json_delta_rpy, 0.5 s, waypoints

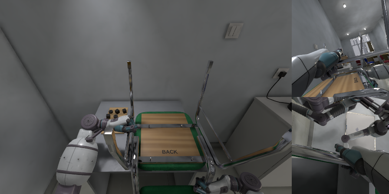R 512 -252 658, 61 70 -37, -62 71 33, 0, tips 85 118 97, 32 59 96, 7 50 69. L 619 35 883, -20 -78 -60, -23 63 -74, 0, tips 71 -123 96, 32 -56 69, 7 -55 67. Base. Head 0 35. Camera 227 0 1401, 81 0 -58, 0 -100 0

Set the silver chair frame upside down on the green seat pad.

{"right": {"position": {"x": -1.1, "y": -0.4, "z": 1.2}, "rotation": {"roll": 0.2, "pitch": 0.7, "yaw": -0.6}, "thumb": {"thumb_x": -1.5, "thumb_y": 0.2, "thumb_z": 1.2}, "index": {"index_x": 1.4, "index_y": 43.0, "index_z": 34.0}, "middle": {"middle_x": 0.0, "middle_y": 49.5, "middle_z": 68.3}}, "left": {"position": {"x": -0.5, "y": 1.6, "z": 0.7}, "rotation": {"roll": 1.0, "pitch": 0.3, "yaw": 0.5}, "thumb": {"thumb_x": 11.0, "thumb_y": 5.0, "thumb_z": 2.0}, "index": {"index_x": 0.6, "index_y": -44.5, "index_z": 61.1}, "middle": {"middle_x": 0.0, "middle_y": -43.0, "middle_z": 70.0}}, "base": {"forward": 0.1, "left": 0.0, "turn_left": 0.0}, "head": {"pan": -0.5, "tilt": 0.5}}
